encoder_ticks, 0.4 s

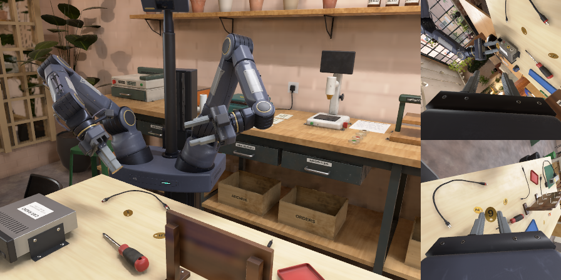R joints 7 41 40 87 -9 47 61, 508 48 142, 6 66 -75, 54 61 58, 28. L joints -1 7 -39 109 64 85 -79, 420 254 239, 46 -86 -22, 53 46 -71, 50. Torso joints 484. Camera 1319 574 516, -92 -27 -30, -28 96 1
2132,2515,2508,3042,1941,2583,2747,28,2040,2124,1600,3287,2776,3018,1152,50,484

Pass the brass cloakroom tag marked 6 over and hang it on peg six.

2172,2562,2594,3011,1960,2627,2583,26,2037,2200,1641,3269,2806,3029,950,50,484
